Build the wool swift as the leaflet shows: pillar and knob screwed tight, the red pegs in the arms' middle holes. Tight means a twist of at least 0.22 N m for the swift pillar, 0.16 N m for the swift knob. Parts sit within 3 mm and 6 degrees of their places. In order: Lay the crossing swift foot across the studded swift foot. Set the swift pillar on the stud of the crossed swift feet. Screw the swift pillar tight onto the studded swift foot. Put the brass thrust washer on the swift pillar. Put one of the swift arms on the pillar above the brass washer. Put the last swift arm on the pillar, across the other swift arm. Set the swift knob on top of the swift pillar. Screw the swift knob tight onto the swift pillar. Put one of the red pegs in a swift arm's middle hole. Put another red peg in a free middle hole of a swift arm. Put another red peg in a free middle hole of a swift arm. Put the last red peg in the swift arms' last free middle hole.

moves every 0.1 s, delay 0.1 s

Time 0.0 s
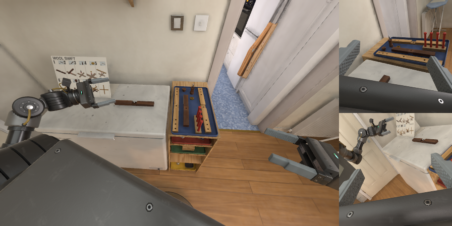C549 R566573289415511551552530580110e641595199 L429587365590508543537541416110e364605275 E524549

hold
B500500503
B500500509
B500500519
B500500529
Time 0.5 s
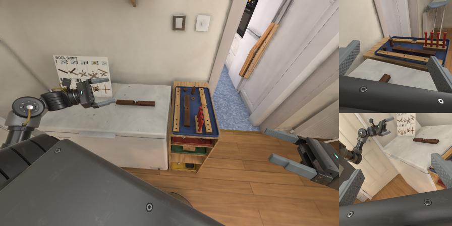C549 R566573289415511551552530580110e641595198 L429587365590508543537541416110e364605276 E524549

L498500500 B500500538
B500500546
R499500501 L499500499 B500500554
B500500561
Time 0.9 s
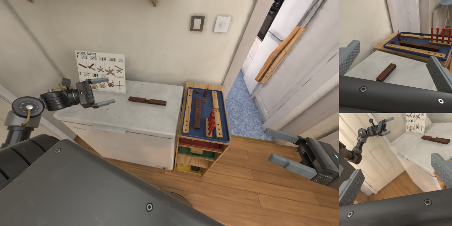C549 R566573289415511551552530580110e641595196 L428587365590508543537541416110e365605278 E524549

B500500567
L499500500 B500500571
B500500574
B500500577
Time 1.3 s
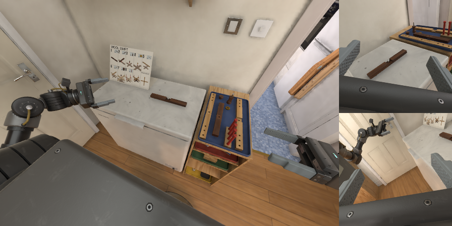C549 R566573289415511551552530580110e641595195 L428587364590508543537541416110e365605278 E524549

B500500580
B500500580
B500500580
B500500577
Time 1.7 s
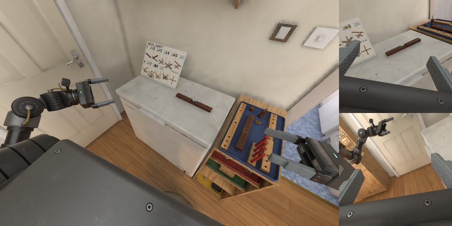C549 R566573289415511551552530580110e641595194 L428587364590508543537541416110e365605279 E524549

B500500574
B500500571
B500500565
B500500560
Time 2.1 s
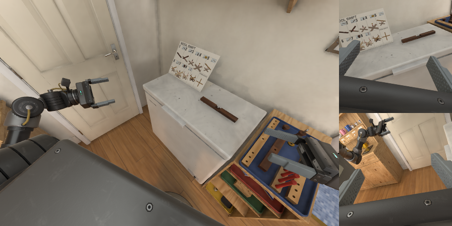C549 R566573289415511551552530580110e641595195 L428587364590508543537541416110e365605278 E524549

B500500553
B500500544
B500500536
R501500499 L502500500 B500500528
